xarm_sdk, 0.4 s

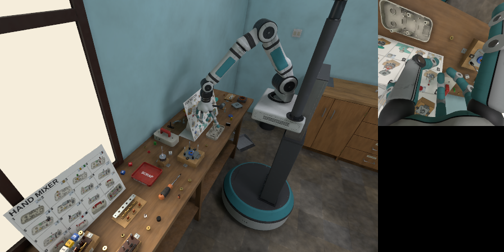R 440 300 186, 0 1 -100, 54 84 1, 25, tips 0 -21 147, 113 -36 129, 12 17 146, -12 17 147, -112 -36 129. Base. Camera -33 1290 958, 41 -69 -60, -85 -52 2
arm.set_servo_cartesian([439.8, 299.8, 186.0, 179.4, -0.5, 147.4])
arm.set_gripper_position(135)
arm.move_thumb(0.0, -20.6, 146.8)
arm.move_index(112.8, -36.4, 128.9)
arm.move_middle(12.1, 16.6, 146.3)
arm.move_ring(-12.3, 16.6, 146.7)
arm.move_little(-112.3, -36.2, 129.4)
base.move(0.0, 0.0, 0.0)

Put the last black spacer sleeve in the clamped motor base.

arm.set_servo_cartesian([443.4, 175.9, 169.1, 180.3, 0.2, 142.7])
arm.set_gripper_position(136)
arm.move_index(112.3, -36.6, 129.4)
arm.move_middle(12.2, 16.6, 146.3)
arm.move_ring(-12.5, 16.7, 146.6)
arm.move_little(-112.4, -36.2, 129.4)
base.move(-0.1, 0.1, 0.0)
